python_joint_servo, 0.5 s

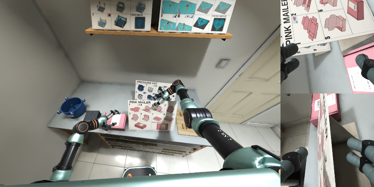R joints 47 8 33 54 -97 8, 596 -140 1055, -15 76 -63, 93 -10 -34, 54, tips 0 -36 145, 12 35 146, -12 35 146. L joints -13 18 109 62 -59 -46, 470 158 1045, 51 -66 -56, -49 31 -81, 80, tips 0 49 145, 12 -48 147, -12 -48 147. Torso joints 931. Base. Head -3 48. Camera 133 -4 1690, 67 -3 -75, -5 -100 0
right.servo_j([0.821, 0.134, 0.582, 0.934, -1.696, 0.134])
right.gripper.move(0.054)
right.move_thumb(0.000, -0.036, 0.145)
right.move_index(0.012, 0.035, 0.146)
right.move_middle(-0.012, 0.035, 0.146)
left.servo_j([-0.221, 0.308, 1.900, 1.088, -1.030, -0.811])
left.gripper.move(0.080)
left.move_thumb(0.000, 0.049, 0.145)
left.move_index(0.012, -0.048, 0.147)
left.move_middle(-0.012, -0.048, 0.147)
torso.move(0.931)
base.move(0.000, 0.000, 0.000)
head.move(-0.051, 0.839)

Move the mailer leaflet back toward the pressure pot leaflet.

right.servo_j([0.764, 0.147, 0.841, 0.979, -1.807, 0.301])
right.gripper.move(0.067)
right.move_thumb(0.000, -0.045, 0.145)
right.move_index(0.012, 0.044, 0.146)
right.move_middle(-0.012, 0.044, 0.146)
left.servo_j([-0.222, 0.309, 1.901, 1.088, -1.029, -0.810])
left.gripper.move(0.081)
left.move_index(0.012, -0.049, 0.147)
